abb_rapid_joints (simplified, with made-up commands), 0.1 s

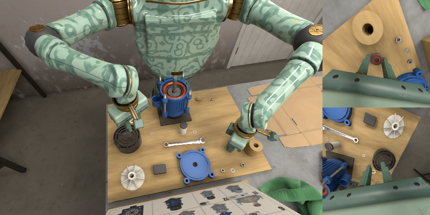R joints 107 42 -96 102 -119 107 -12, 500 -196 979, 0 0 -100, 60 -80 0, 27. L joints 104 28 -116 84 -106 79 -96, 548 168 855, 0 0 -100, 79 -62 0, 33. Torso joints 285. Base. Camera 800 -112 1483, -59 2 -81, 7 100 -2
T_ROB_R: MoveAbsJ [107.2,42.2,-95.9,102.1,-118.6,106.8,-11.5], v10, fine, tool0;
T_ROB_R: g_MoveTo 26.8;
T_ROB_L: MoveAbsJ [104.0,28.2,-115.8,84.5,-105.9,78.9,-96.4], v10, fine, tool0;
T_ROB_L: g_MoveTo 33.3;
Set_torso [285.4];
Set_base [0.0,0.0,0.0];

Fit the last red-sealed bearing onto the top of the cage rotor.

T_ROB_L: MoveAbsJ [108.7,28.5,-114.8,89.4,-105.1,82.8,-94.2], v300, fine, tool0;
T_ROB_L: g_MoveTo 0.0;
Set_base [0.1,-0.1,0.0];
